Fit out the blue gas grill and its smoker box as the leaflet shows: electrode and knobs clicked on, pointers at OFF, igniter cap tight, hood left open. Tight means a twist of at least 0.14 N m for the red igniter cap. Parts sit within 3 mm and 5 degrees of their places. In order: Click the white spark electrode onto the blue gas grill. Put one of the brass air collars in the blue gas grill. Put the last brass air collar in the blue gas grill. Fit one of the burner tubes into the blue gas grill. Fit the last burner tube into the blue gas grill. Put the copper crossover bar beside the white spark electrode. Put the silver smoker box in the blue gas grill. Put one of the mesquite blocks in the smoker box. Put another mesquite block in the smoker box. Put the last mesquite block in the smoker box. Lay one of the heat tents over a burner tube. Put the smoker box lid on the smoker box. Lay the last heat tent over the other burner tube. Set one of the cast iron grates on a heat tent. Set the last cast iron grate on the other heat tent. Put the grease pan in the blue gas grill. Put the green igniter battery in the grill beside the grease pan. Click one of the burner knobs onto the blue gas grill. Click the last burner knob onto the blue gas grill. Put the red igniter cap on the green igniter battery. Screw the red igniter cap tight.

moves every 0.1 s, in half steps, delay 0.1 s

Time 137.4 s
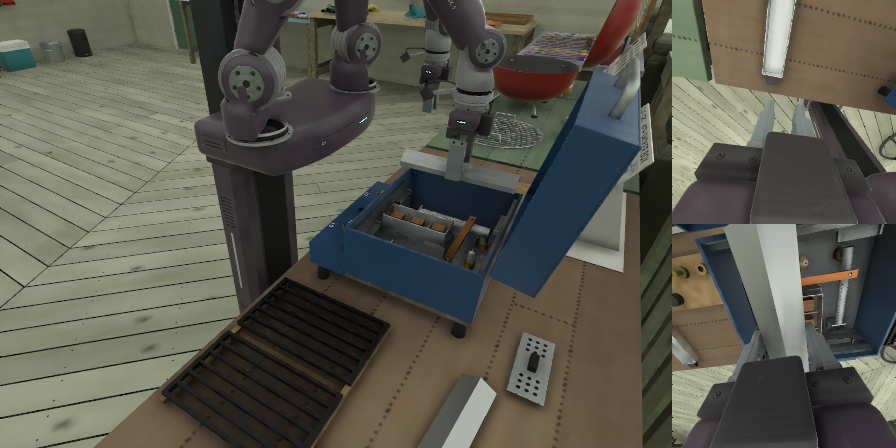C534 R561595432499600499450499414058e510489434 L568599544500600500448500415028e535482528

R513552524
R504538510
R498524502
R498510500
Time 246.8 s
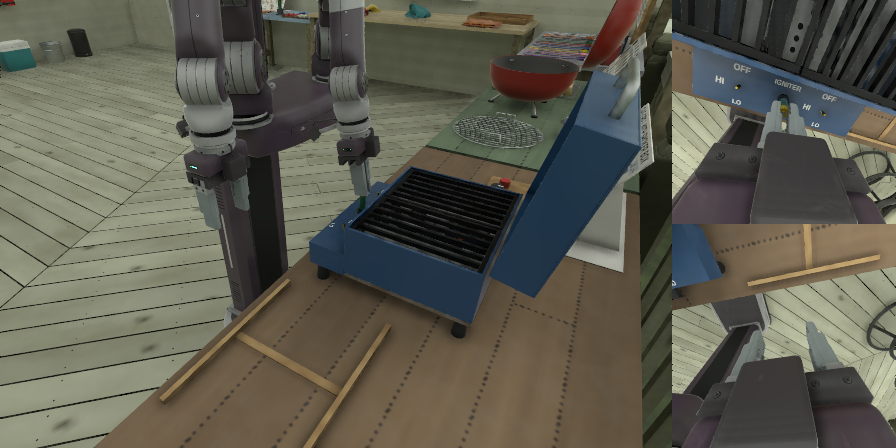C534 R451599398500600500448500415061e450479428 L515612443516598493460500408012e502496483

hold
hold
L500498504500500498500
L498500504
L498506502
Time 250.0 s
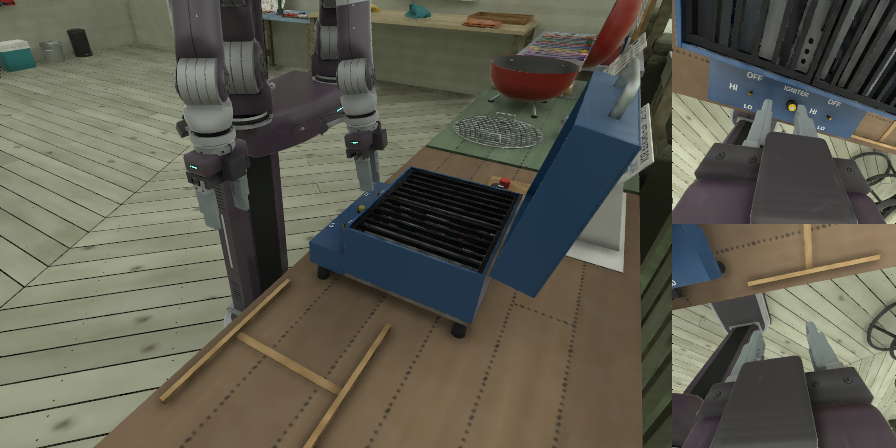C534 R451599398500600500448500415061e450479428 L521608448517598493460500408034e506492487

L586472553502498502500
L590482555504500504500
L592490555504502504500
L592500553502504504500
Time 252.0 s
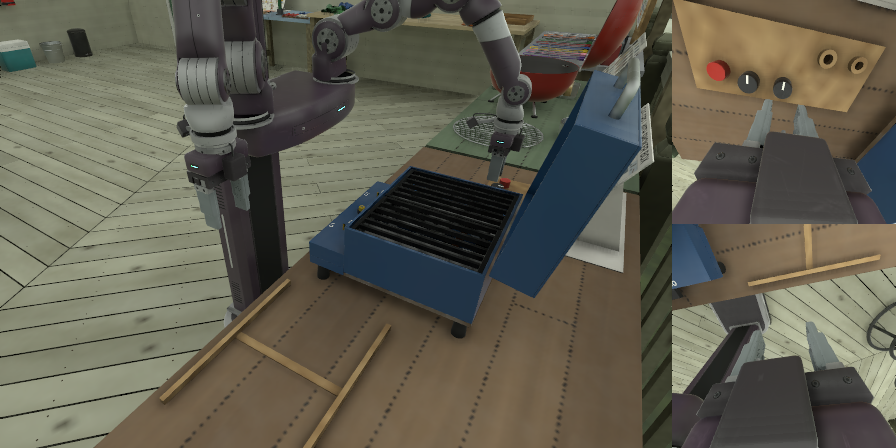C534 R451599398500600500448500415061e450479428 L608630495499600500447500415034e566520513

L500522502
L500512502
L498504502500500500500
hold
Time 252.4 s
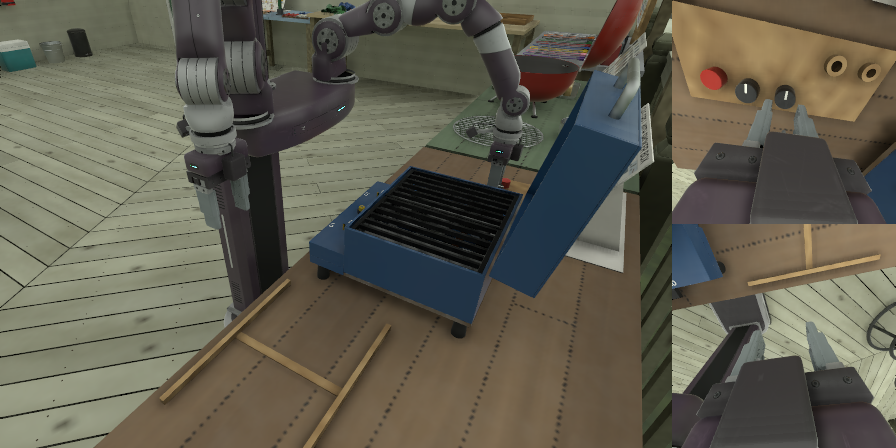C534 R451599398500600500448500415061e450479428 L609636496500600500447500415034e568525512

hold
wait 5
L498506500500500500518
L500514498500502500500
L500516498500504500500
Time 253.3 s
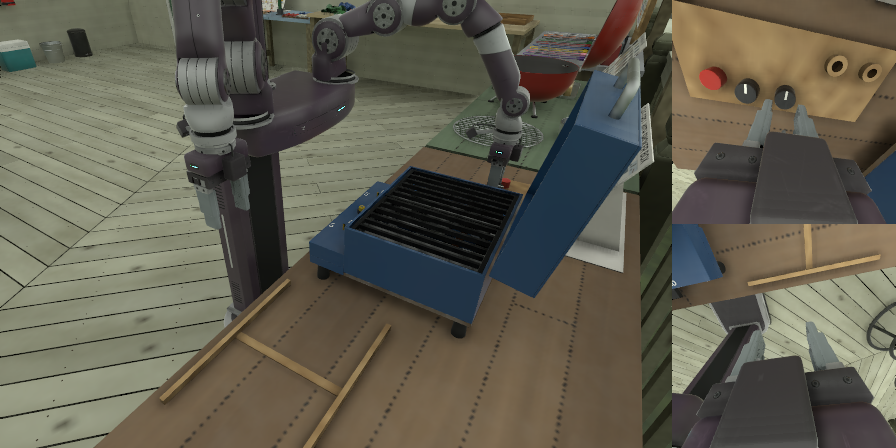C534 R451599398500600500448500415061e450479428 L609637496500600500447500415036e568525512

L502516498
L500526500
L498534500
L498534502
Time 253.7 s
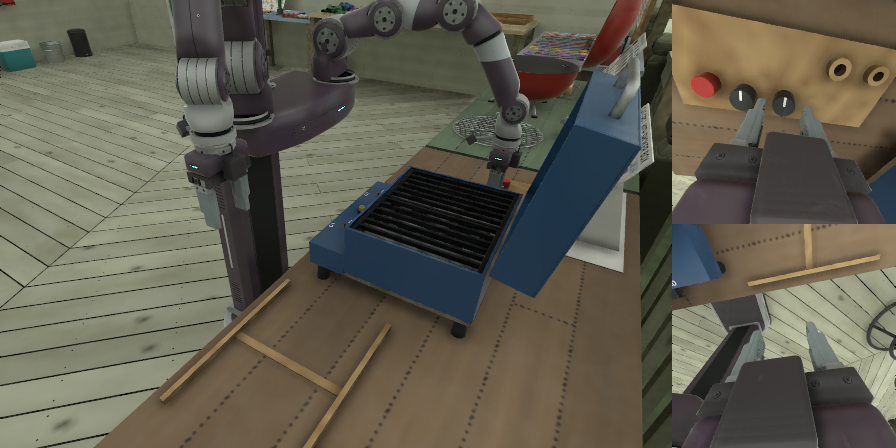C534 R451599398500600500448500415061e450479428 L609641495500600500446500416052e569530512

L500528502
L500516502
hold
hold
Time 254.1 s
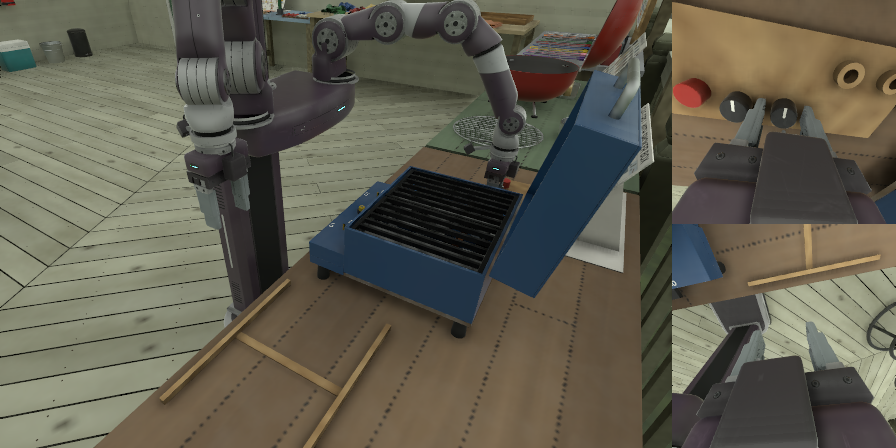C534 R451599398500600500448500415061e450479428 L609648495500600500446500416052e570535511

L498498500500502500460
L498498500500502500460
L498498502500500500463
hold
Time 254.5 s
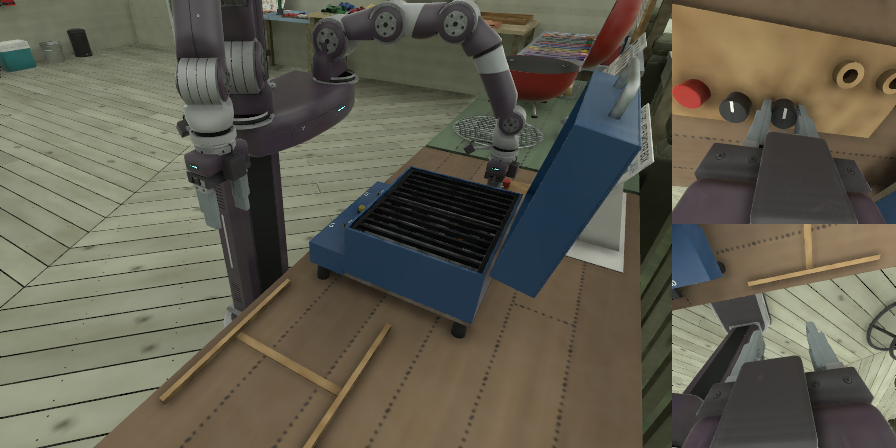C534 R451599398500600500448500415061e450479428 L609648495500600500445500417035e570535511

hold
hold
L500484500
L498464500
L488440500
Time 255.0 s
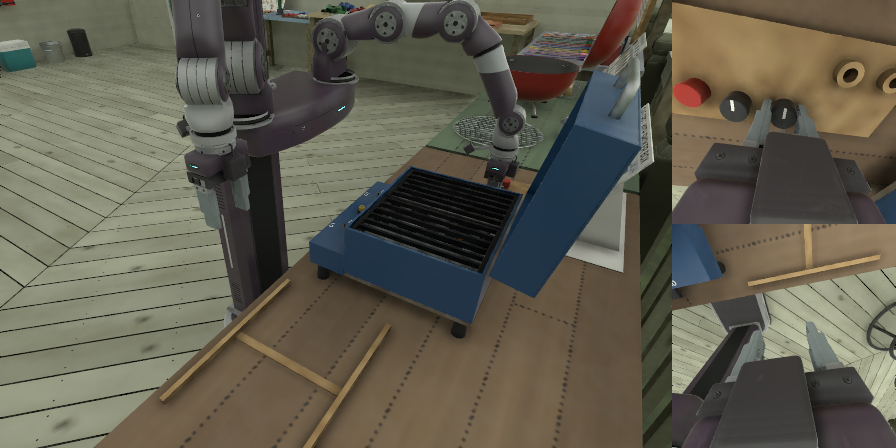C534 R451599398500600500448500415061e450479428 L609647495500600500445500416035e570534511

L474420497
L462408491500500500500
L454408486
L441418478
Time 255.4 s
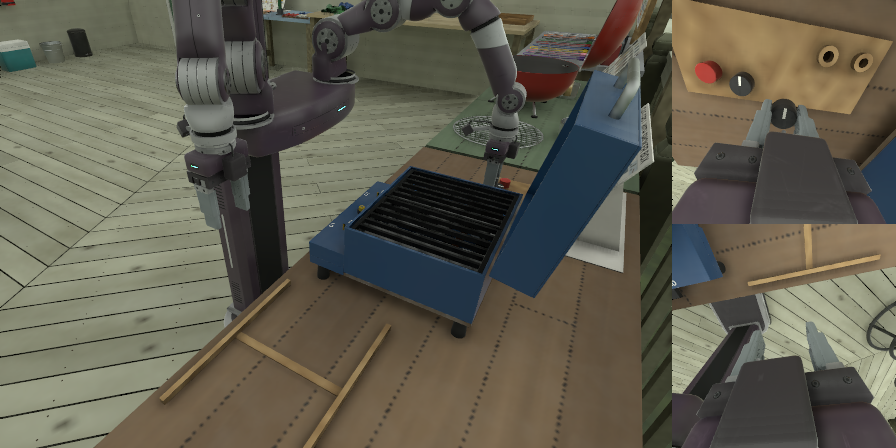C534 R451599398500600500448500415061e450479428 L605631494501600500445500416035e565519511

L427428472500500502500
L419438465
L415446461500500500500
L415454455
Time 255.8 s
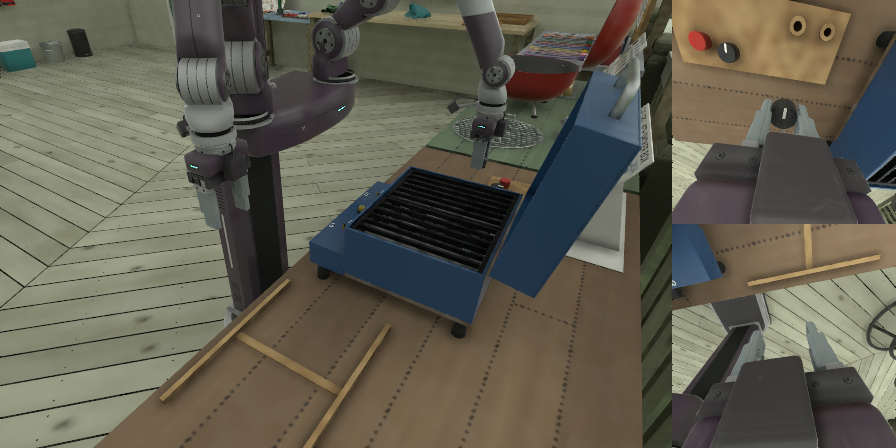C534 R451599398500600500448500415061e450479428 L590615488501600500445501416035e553503509

L414458451
L414466445498500502500
L414472441
L416476439
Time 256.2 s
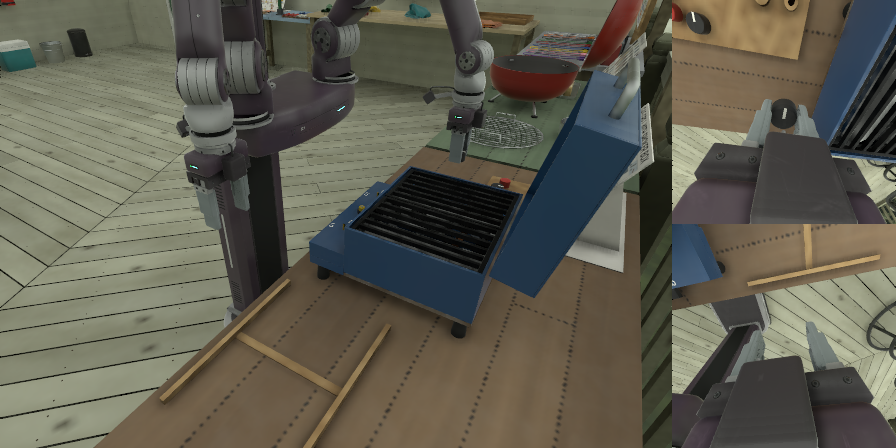C534 R451599398500600500448500415061e450479428 L573607476502600500445501416035e540494504

L416478439
L414478437
L414482437
L414486437
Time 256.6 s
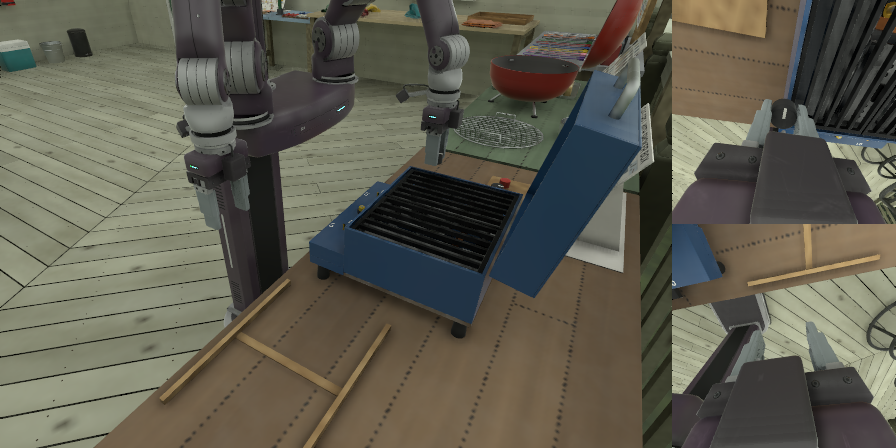C534 R451599398500600500448500415061e450479428 L555602463502600500445501416035e528490498

L414492437
L412498439
L412502439
L412506439
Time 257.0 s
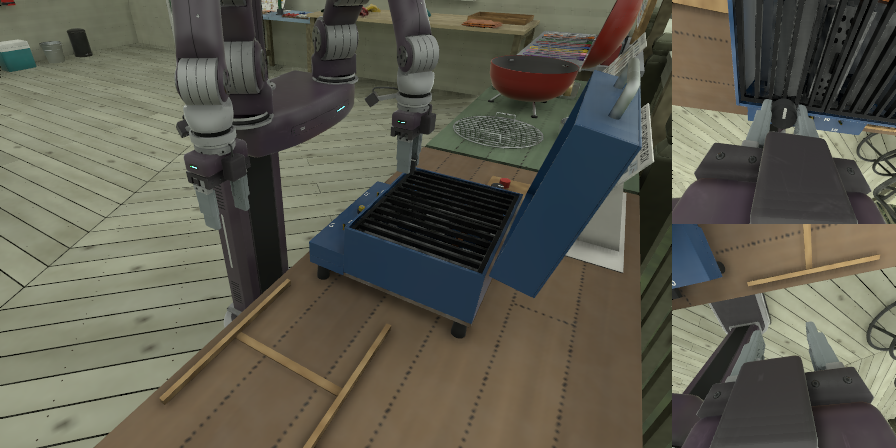C534 R451599398500600500448500415061e450479428 L537600449502600500445501416035e518491491

L412510441
L412514441
L412520443
L422536453
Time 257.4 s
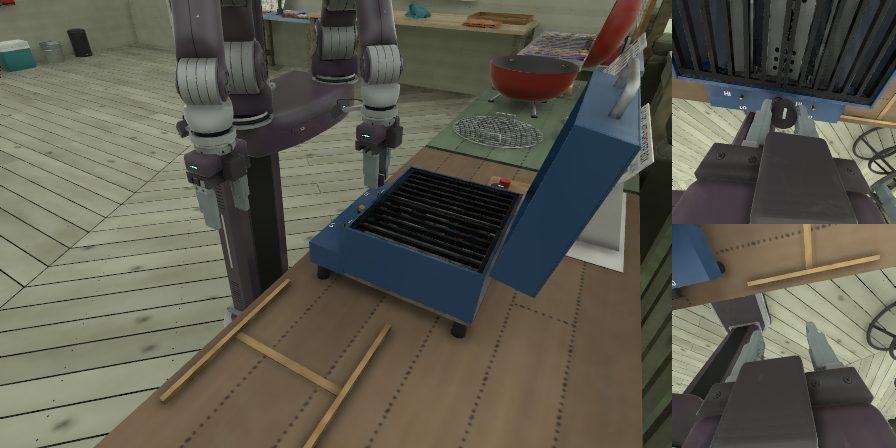C534 R451599398500600500448500415061e450479428 L519603435502600500445501416035e508496484

L437552466
L459554479
L476546489500500500500
L488534498
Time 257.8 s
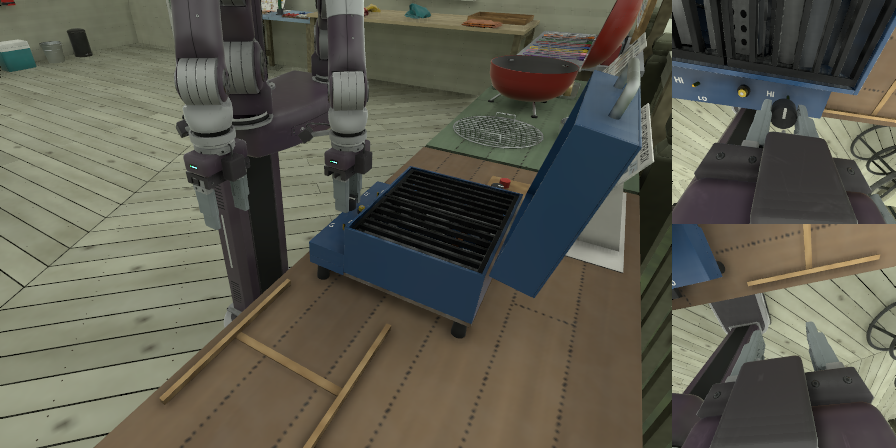C534 R451599398500600500448500415061e450479428 L505612427502600500445501416035e501505476

L496522500
L500512502
hold
hold
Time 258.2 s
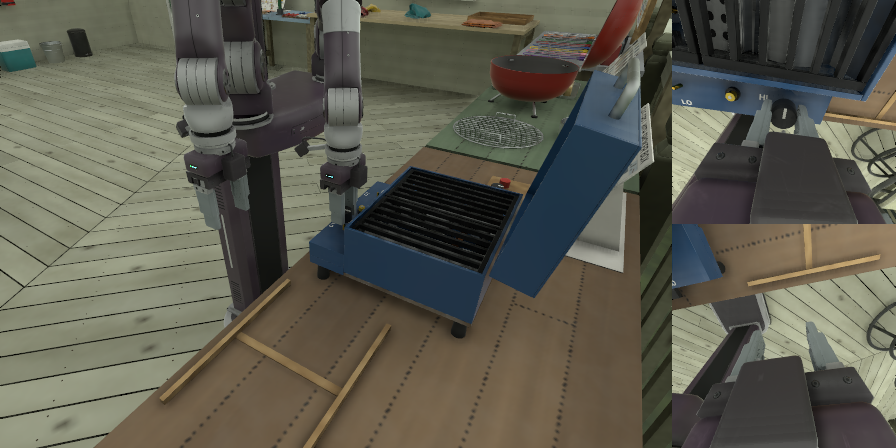C534 R451599398500600500448500415061e450479428 L504618426502600500445501416035e501509473

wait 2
L500504502500500502500
L500510502
L500512502
L500508502498500500500
